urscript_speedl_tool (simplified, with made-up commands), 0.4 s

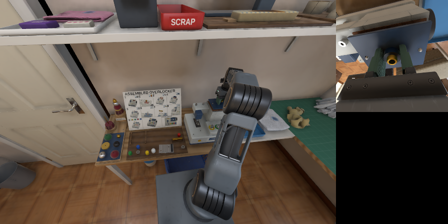R 348 489 552, 0 100 1, 99 0 11, 31. Base. Camera 749, 0 73 68, 100 0 0

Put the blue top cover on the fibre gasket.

speedl(in_tool([0.000, -0.002, 0.023, 0.00, 0.00, 0.00]), a=5)
rq_move(255)
set_base([0.000, 0.000, 0.000])
